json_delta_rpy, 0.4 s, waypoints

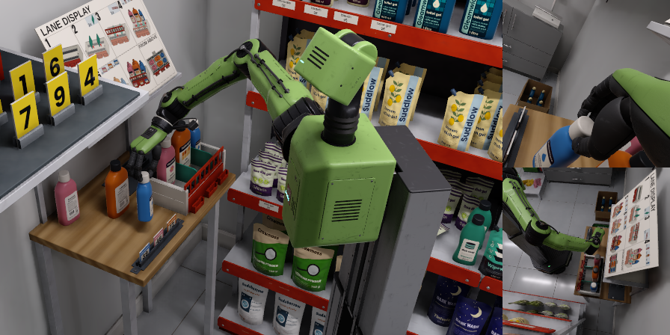R 411 -485 1054, 16 24 -96, 78 56 27, 25, tips 15 25 124, 23 66 125, 6 66 125, -10 43 56. Base. Camera 462 973 2125, -20 -79 -58, -98 19 7

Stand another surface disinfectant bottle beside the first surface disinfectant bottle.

{"arm": {"position": {"x": -99.2, "y": -87.1, "z": 75.5}, "rotation": {"roll": 4.4, "pitch": -3.7, "yaw": 17.7}, "grip": 0.11, "thumb": {"thumb_x": 1.0, "thumb_y": 16.7, "thumb_z": -4.8}, "index": {"index_x": -1.1, "index_y": -7.6, "index_z": -2.1}, "middle": {"middle_x": -0.1, "middle_y": -7.9, "middle_z": -2.9}, "ring": {"ring_x": 0.0, "ring_y": -0.6, "ring_z": 0.1}}}
